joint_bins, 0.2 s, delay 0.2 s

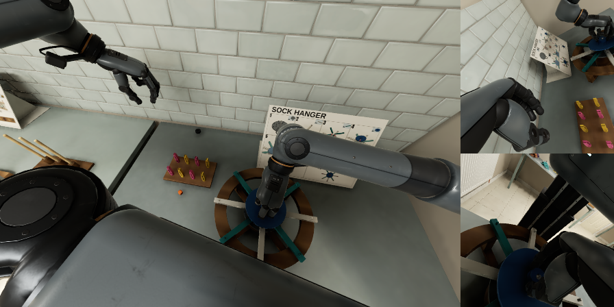R joints 66 49 -70 128 114 -86 -84, 299 -33 964, 0 1 -100, -99 10 0, 21, tips 17 27 123, 25 63 125, 6 67 124, -14 43 56. L joints 82 127 -77 118 139 -65 -49, 420 417 1154, 0 0 -100, -61 79 0, 24, tips 17 -26 124, 25 -67 125, 6 -66 125, -13 -40 67. Torso joints 701. Base. Camera 118 26 1445, 55 20 -81, 35 -94 0

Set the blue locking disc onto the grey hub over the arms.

126 127 125 126 124 129 126 17 128 128 128 128 128 128 128 128 128 128 128 128 128 128 128 128 128 128 128 63 128 128 128 128 128 128 128 128 128 128 128 128 128 128 128 128
